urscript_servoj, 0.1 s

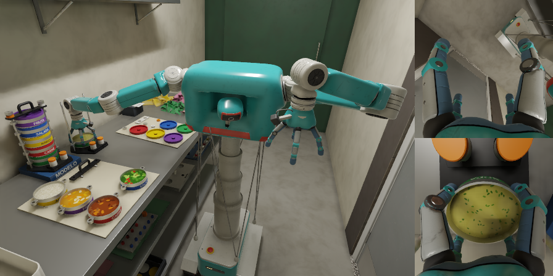R joints 49 56 127 50 -75 -81 -56, 157 -818 48, -2 0 -100, 68 -73 -1, 108, tips 0 -60 124, 60 0 124, 0 62 124, -61 0 124. L joints 79 69 -48 111 -76 108 -28, 407 277 341, 0 0 -100, 0 -100 0, 126, tips 0 73 123, 73 0 123, 0 -73 123, -73 0 123. Torso joints 480. Base. Camera 1058 234 696, -83 -29 -47, -32 95 0
servoj([0.8612, 0.9839, 2.2208, 0.8774, -1.3057, -1.4208, -0.9760]) # right
rq_move(36) # right
set_thumb([0.000, -0.060, 0.124]) # right
set_index([0.060, 0.000, 0.124]) # right
set_middle([0.000, 0.062, 0.124]) # right
set_ring([-0.061, 0.000, 0.124]) # right
servoj([1.3766, 1.1988, -0.8362, 1.9290, -1.3231, 1.8888, -0.4889]) # left
rq_move(0) # left
set_thumb([0.000, 0.073, 0.123]) # left
set_index([0.073, 0.000, 0.123]) # left
set_middle([0.000, -0.073, 0.123]) # left
set_ring([-0.073, 0.000, 0.123]) # left
set_torso([0.480])
set_base([0.000, 0.000, 0.0000])

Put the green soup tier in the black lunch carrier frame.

servoj([0.8250, 0.9653, 2.2054, 0.8654, -1.2563, -1.4232, -0.9639]) # right
rq_move(67) # right
set_thumb([0.000, -0.025, 0.122]) # right
set_index([0.005, 0.001, 0.114]) # right
set_middle([0.000, 0.006, 0.115]) # right
set_ring([-0.006, 0.000, 0.114]) # right
servoj([1.3762, 1.1998, -0.8360, 1.9295, -1.3230, 1.8889, -0.4895]) # left
